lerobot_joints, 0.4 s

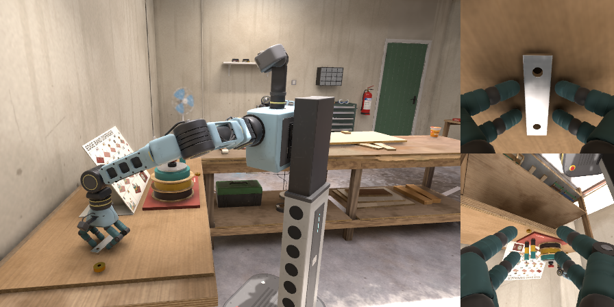R joints 68 96 -61 107 -46 83 17, 388 -334 1023, 7 67 -74, -99 11 0, 46, tips 19 -31 131, 19 31 131, -19 30 131, -19 -31 131. L joints 60 107 -87 83 -77 65 -1, 262 655 825, 0 0 -100, 90 43 0, 34, tips 19 25 109, 19 -25 109, -19 -25 109, -19 25 109. Torso joints 650. Base. Camera -480 1018 1322, 58 -77 -26, -80 -60 2
{"right_j1.pos": 68.0, "right_j2.pos": 96.4, "right_j3.pos": -61.1, "right_j4.pos": 106.8, "right_j5.pos": -45.6, "right_j6.pos": 83.1, "right_j7.pos": 17.3, "right_grip.pos": 41, "right_thumb_x.pos": 18.8, "right_thumb_y.pos": -31.0, "right_thumb_z.pos": 130.7, "right_index_x.pos": 18.6, "right_index_y.pos": 30.9, "right_index_z.pos": 130.9, "right_middle_x.pos": -18.6, "right_middle_y.pos": 30.5, "right_middle_z.pos": 130.9, "right_ring_x.pos": -18.6, "right_ring_y.pos": -30.6, "right_ring_z.pos": 131.1, "left_j1.pos": 59.5, "left_j2.pos": 107.1, "left_j3.pos": -87.1, "left_j4.pos": 83.1, "left_j5.pos": -77.3, "left_j6.pos": 65.1, "left_j7.pos": -1.3, "left_grip.pos": 31, "left_thumb_x.pos": 18.6, "left_thumb_y.pos": 25.2, "left_thumb_z.pos": 109.4, "left_index_x.pos": 18.6, "left_index_y.pos": -25.1, "left_index_z.pos": 109.4, "left_middle_x.pos": -18.6, "left_middle_y.pos": -25.0, "left_middle_z.pos": 109.2, "left_ring_x.pos": -18.6, "left_ring_y.pos": 25.0, "left_ring_z.pos": 109.3, "t1.pos": 650.4, "forward.pos": 0.0, "left.pos": 0.0, "turn_left.pos": 0.0}

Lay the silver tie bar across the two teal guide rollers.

{"right_j1.pos": 68.1, "right_j2.pos": 96.2, "right_j3.pos": -61.0, "right_j4.pos": 106.8, "right_j5.pos": -45.7, "right_j6.pos": 83.2, "right_j7.pos": 17.6, "right_grip.pos": 41, "right_thumb_x.pos": 18.9, "right_thumb_y.pos": -30.8, "right_thumb_z.pos": 130.7, "right_index_x.pos": 18.6, "right_index_y.pos": 30.8, "right_index_z.pos": 131.0, "right_middle_x.pos": -18.6, "right_middle_y.pos": 30.2, "right_middle_z.pos": 130.5, "right_ring_x.pos": -18.6, "right_ring_y.pos": -30.6, "right_ring_z.pos": 131.2, "left_j1.pos": 59.4, "left_j2.pos": 106.7, "left_j3.pos": -87.4, "left_j4.pos": 82.9, "left_j5.pos": -77.1, "left_j6.pos": 64.9, "left_j7.pos": -1.2, "left_grip.pos": 5, "left_thumb_x.pos": 18.6, "left_thumb_y.pos": 18.5, "left_thumb_z.pos": 108.0, "left_index_x.pos": 18.6, "left_index_y.pos": -18.3, "left_index_z.pos": 107.9, "left_middle_x.pos": -18.6, "left_middle_y.pos": -18.1, "left_middle_z.pos": 107.8, "left_ring_x.pos": -18.6, "left_ring_y.pos": 17.9, "left_ring_z.pos": 107.9, "t1.pos": 650.0, "forward.pos": 0.0, "left.pos": 0.0, "turn_left.pos": 0.0}
